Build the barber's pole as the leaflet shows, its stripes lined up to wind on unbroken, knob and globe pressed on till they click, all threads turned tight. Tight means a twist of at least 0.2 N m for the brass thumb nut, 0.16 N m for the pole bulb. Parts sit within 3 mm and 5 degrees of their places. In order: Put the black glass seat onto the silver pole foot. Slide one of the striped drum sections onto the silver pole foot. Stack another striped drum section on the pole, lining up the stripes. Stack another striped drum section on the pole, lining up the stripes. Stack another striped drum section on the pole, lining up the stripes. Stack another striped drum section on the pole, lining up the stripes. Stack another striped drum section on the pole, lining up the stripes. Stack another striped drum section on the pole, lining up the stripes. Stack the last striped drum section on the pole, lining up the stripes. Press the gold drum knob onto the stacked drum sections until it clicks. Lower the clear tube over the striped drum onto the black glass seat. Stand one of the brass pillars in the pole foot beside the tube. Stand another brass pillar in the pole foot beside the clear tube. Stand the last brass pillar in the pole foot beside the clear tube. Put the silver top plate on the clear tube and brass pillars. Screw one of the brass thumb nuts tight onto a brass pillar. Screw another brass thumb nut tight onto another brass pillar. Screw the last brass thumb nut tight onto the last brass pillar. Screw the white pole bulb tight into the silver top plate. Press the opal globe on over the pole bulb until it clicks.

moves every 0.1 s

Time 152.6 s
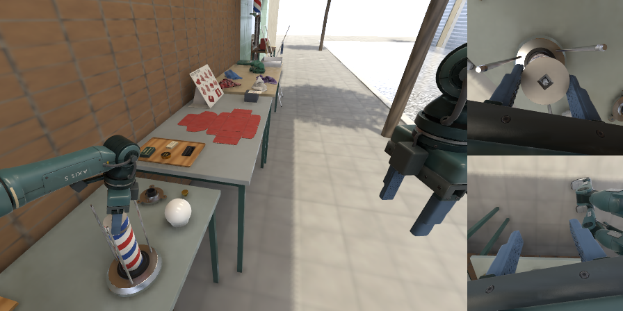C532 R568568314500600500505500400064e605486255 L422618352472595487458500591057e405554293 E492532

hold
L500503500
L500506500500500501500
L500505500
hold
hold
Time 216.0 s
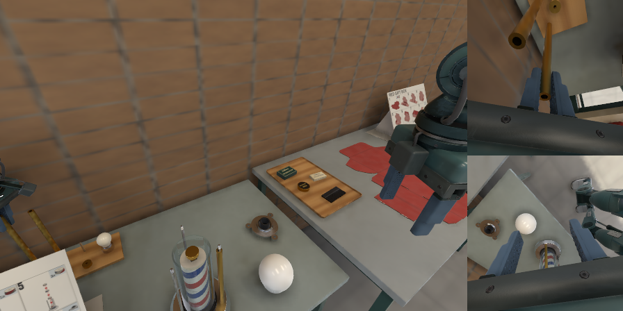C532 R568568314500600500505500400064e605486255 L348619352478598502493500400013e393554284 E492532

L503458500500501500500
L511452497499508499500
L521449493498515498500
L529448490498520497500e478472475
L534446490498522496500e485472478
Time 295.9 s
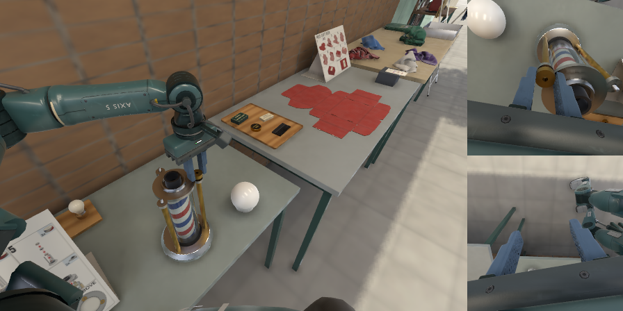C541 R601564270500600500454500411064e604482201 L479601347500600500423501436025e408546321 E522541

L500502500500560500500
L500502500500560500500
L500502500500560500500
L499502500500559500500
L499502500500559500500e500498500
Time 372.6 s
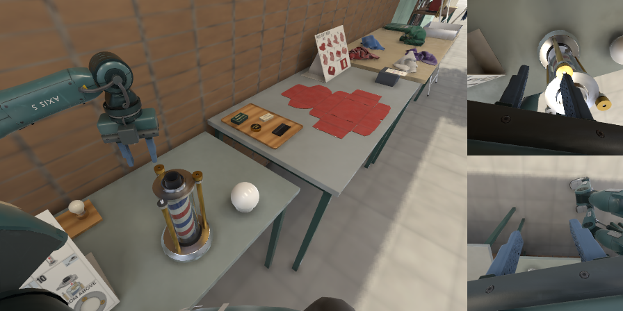C541 R601565270500600500454500411064e604482200 L443594351500600500595500533043e389550303 E522541

L457499493500447500500
L457500493500446500500
L458502493500446500500
L457504493500446501500
L458506493500447501500
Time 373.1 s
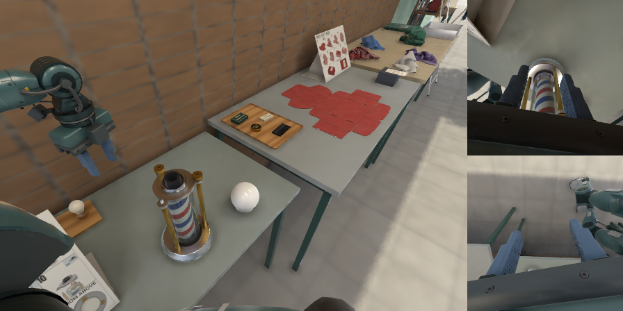C541 R601565270500600500454500411064e604482201 L421595347499600500525500597043e379539287 E522541

L460508493500446500500e491484474
L461512493500446500500
L462514494500446500500
L463518493500447500500
L464520494500447501500
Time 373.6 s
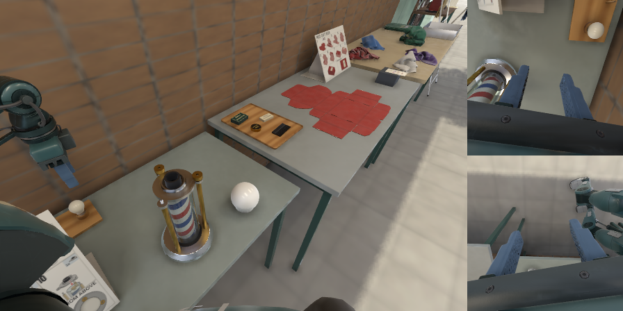C541 R601565270500600500454500411064e604482201 L400603343500600500433500574043e375531275 E522541

L465524494500446501500
L465526494500446500500
L466527494500447500500e499500495
L466527494500446500500
L467527495500446501500
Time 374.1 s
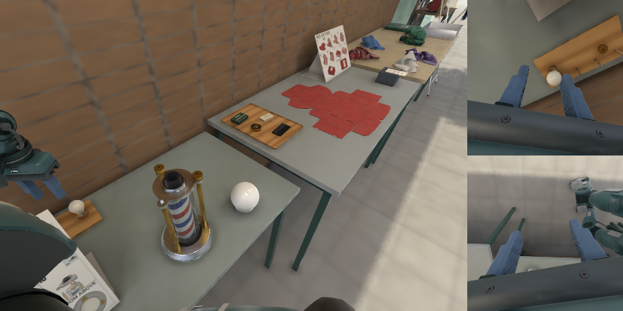C541 R601565270500600500454500411064e604482200 L382617340500600500401500484043e375530273 E522541

L467528494500446501500
L467528494500447501500
L467527494500447500500
L466527494500446500500
L467527494500447501500
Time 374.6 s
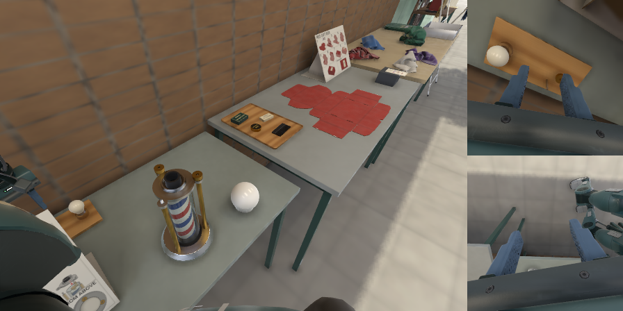C541 R601564270500600500454500411064e604482200 L364632337501600500459500409043e376532277 E522541

L467527494500447501500
L466527494500447501500
L466527494500447501500
L468526495500449501500
L474522496500458500500
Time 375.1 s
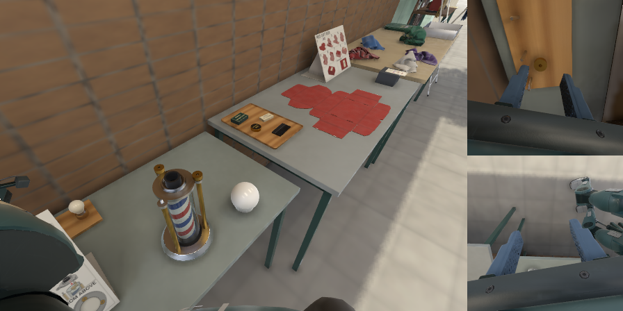C541 R601565270500600500454500411064e604482200 L347646334500600500551500414043e378542285 E522541

L482515497500471500500
L490507498500485501500
L497502499500495501500
L500500500
hold
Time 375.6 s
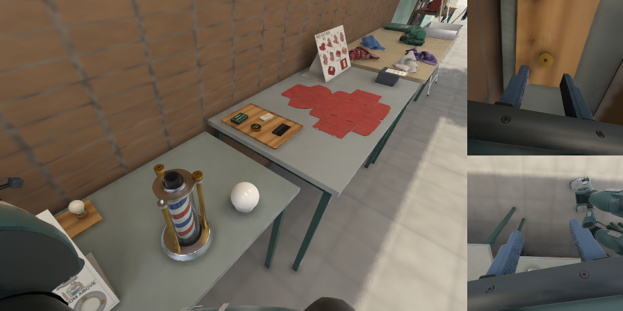C541 R601565270500600500454500411064e604482200 L343649333500600500567500426043e379546288 E522541

L500502500
L500513500
L501525499501501500497
L501529499
L500525500500500501496
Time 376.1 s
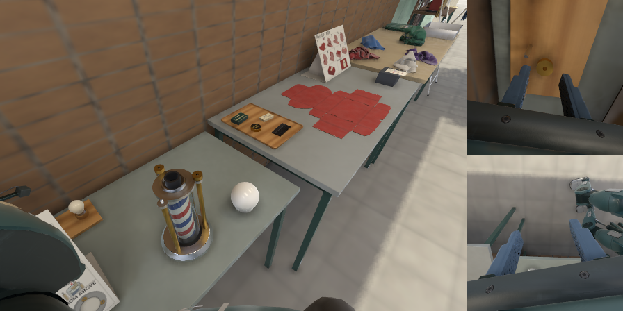C541 R601565270500600500454500411064e604482200 L344658333500600501566500425037e381553291 E522541

L500522500
L500520500500500500500
L500512500
L500504500
hold
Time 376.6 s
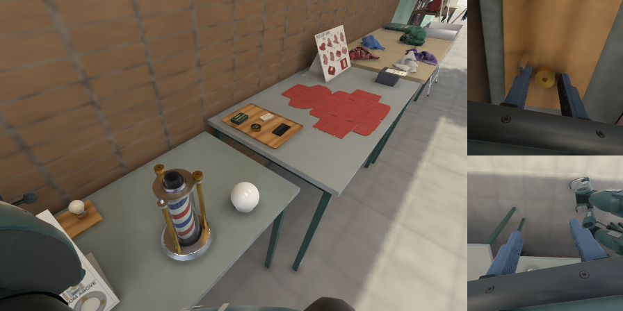C541 R601565270500600500454500411064e604482200 L344665333500600501566500425036e385561293 E522541

L500500500500500500486
hold
hold
hold
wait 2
L500490500
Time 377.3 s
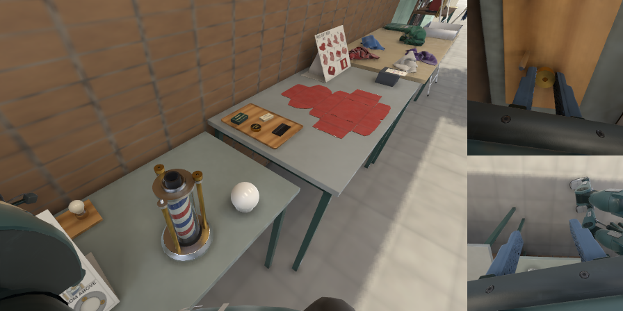C541 R601565270500600500454500411064e604482200 L344665333500600500566500425025e385561293 E522541

L502478500500501500500
L509461499500504500500
L519450499500507500500
L525444499500509500500
L529443499500511500500e488458464
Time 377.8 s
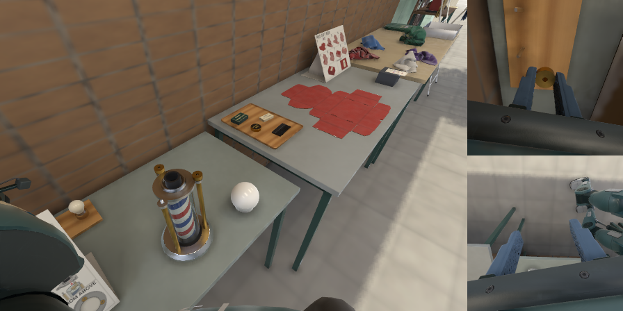C541 R601565270500600500454500411064e604482201 L350645333499600501559501419025e377539284 E522541

L531443499499511499500e492466464
L531444499500511499500e496470470
L530443498500512499500
L531443498499512499500
L534445499499512499500
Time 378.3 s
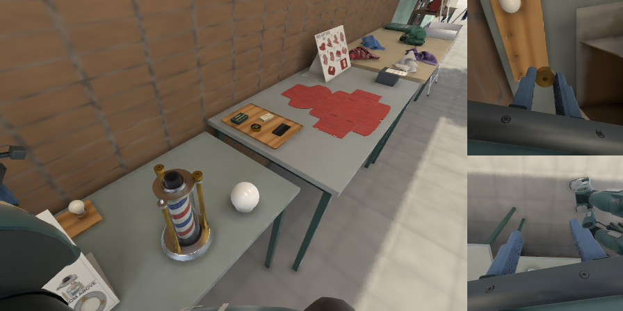C541 R601565270500600500454500411064e604482201 L366615332500600501541501409025e376522267 E522541

L538448499499512500500
L545455498500512500500e503486484
L551464497500513499500
L557474497499513499500
L561483497499513499500
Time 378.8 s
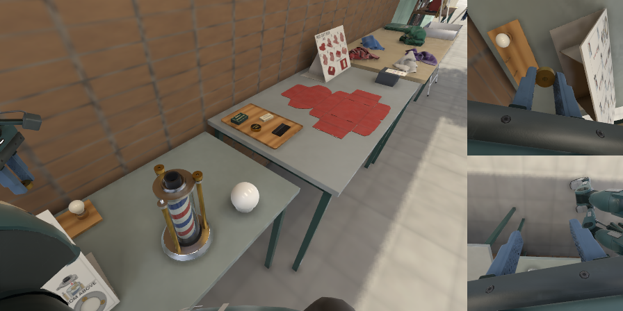C541 R601565270500600500454500411064e604482201 L391593331499600501519501402025e377515260 E522541

L564492497499512499500
L565497497499512499500e497514521
L564500497500512499500e497522528
L565501497500511499500
L564501497499511499500
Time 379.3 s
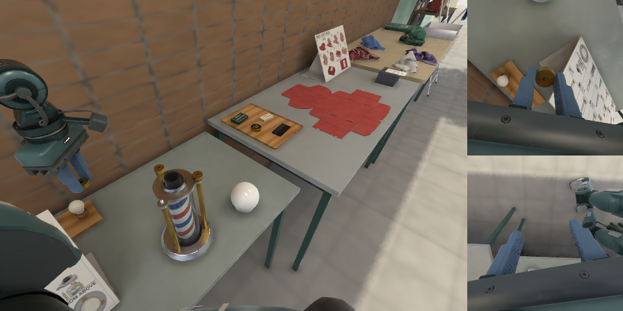C541 R601565270500600500454500411064e604482201 L425591329499600500498500400025e377523273 E522541

L564501497499512499500
L562501497500511500500
L560500497500510500500
L550500497500509499500e536556548
L536500498500507499500e529531532
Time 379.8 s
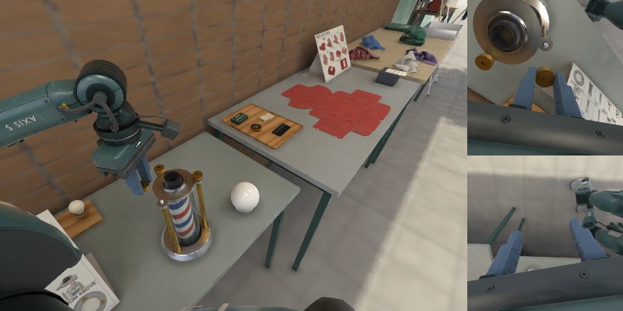C541 R601565270500600500454500411064e604482200 L456591327500600500479500402025e388555301 E522541

L519500498500504500500e516511517
L507500499
hold
hold
L500516501
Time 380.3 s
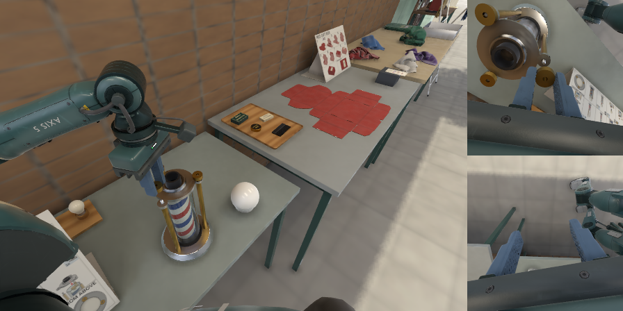C541 R601565270500600500454500411064e604482200 L461591327500600500475500403025e393558306 E522541

L501528502500499499500
L500522501
L500508500
hold
hold
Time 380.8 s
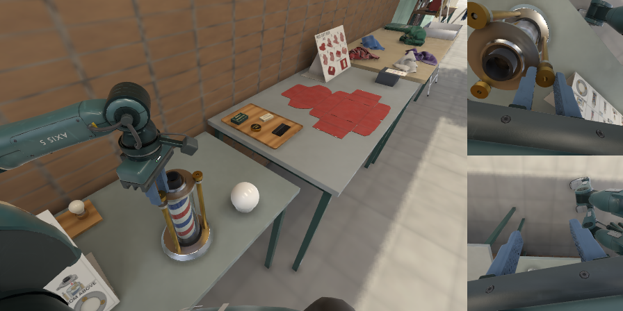C541 R601565270500600500454500411064e604482201 L461599328500600500476500403025e391559304 E522541

hold
L500500501
L501502501
L501504500
L500505500
L500505500
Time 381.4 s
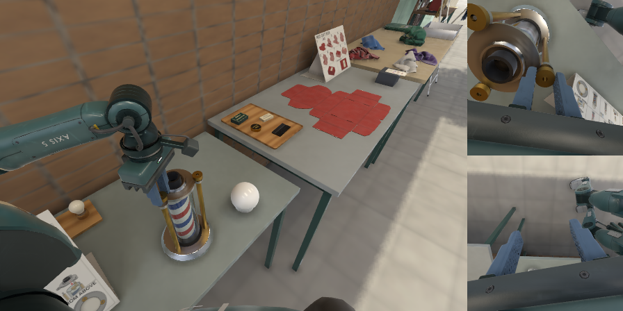C541 R601565270500600500454500411064e604482201 L461600328501600500476500403025e391560304 E522541

L500500500
hold
hold
hold
hold
hold
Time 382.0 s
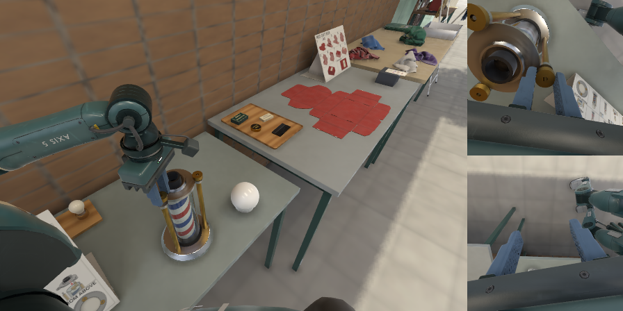C541 R601565270500600500454500411064e604482200 L461600328500600500476500403025e391560304 E522541

hold
L499499500
L499497500
hold
hold
L500502500
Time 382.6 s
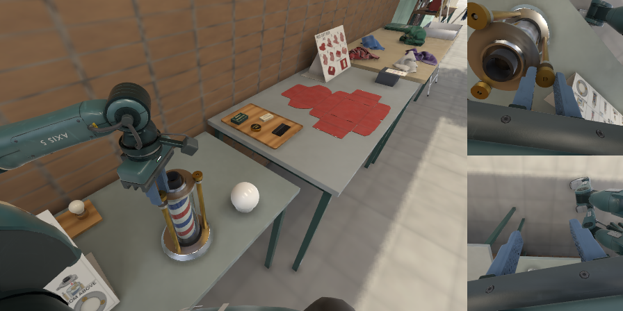C541 R601565270500600500454500411064e604482200 L461599328500600500476500403025e391559304 E522541

L500505500
L500506500
L500506500
L500506500
L501505500
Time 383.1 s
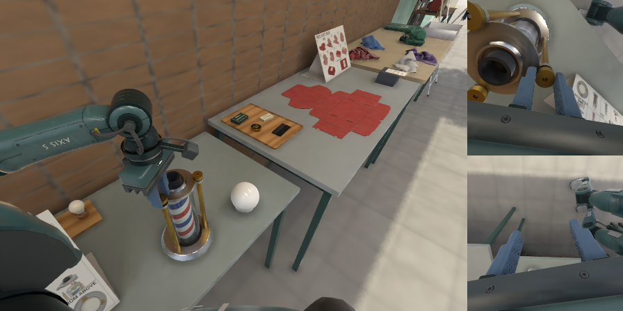C541 R601565270500600500454500411064e604482201 L461602328500600500476500403025e391560303 E522541

L500500500
hold
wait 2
L501500501
hold
L501500501500502500500
